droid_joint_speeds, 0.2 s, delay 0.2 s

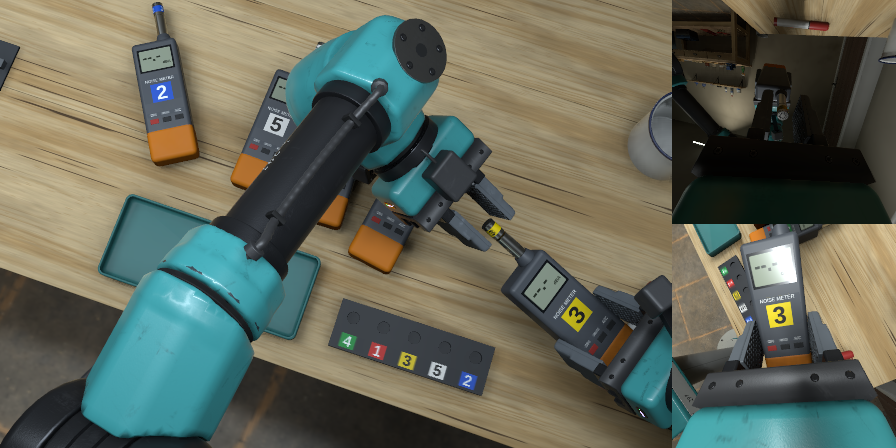R joints 3 23 109 40 33 -96, 579 -226 148, 37 61 -70, 85 -53 -1, 55. L joints -20 59 56 43 85 70, 666 -110 175, -44 -77 -47, 85 -52 6, 27. Camera 491 11 920, 21 2 -98, 11 -99 0

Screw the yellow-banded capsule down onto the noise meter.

[0.00, 0.00, 0.00, 0.00, 0.00, 0.00, 0.52, 0.06, 0.11, -0.13, 0.29, 0.25, 1.97, 0.71]
